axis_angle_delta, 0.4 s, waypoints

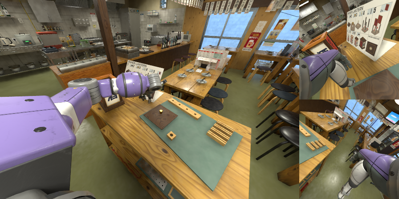R 421 -361 354, 0 0 -100, 100 0 0, 96, tips 15 -12 123, 21 106 124, 4 106 125, -13 107 122. L 535 425 137, 13 0 -99, -13 -99 -1, 35, tips 15 -22 124, 24 -72 125, 6 -72 125, -10 -41 66. Base. Head 40 37. Camera 132 56 556, 61 51 -60, 65 -76 0

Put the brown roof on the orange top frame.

right position: 0.0 0.0 0.0; rotation: 0.97 0.14 0.22 0.1; thumb: 0.0 0.0 0.0
left position: 4.2 -9.6 -2.9; rotation: -0.29 -0.94 0.20 2.8; gripper: 3.5; thumb: 0.0 -0.1 0.0; index: 0.0 0.0 0.0; middle: 0.0 0.0 0.0; ring: 0.0 0.0 0.0
base: 0.0 0.0 0.0
head: 0.1 -0.1
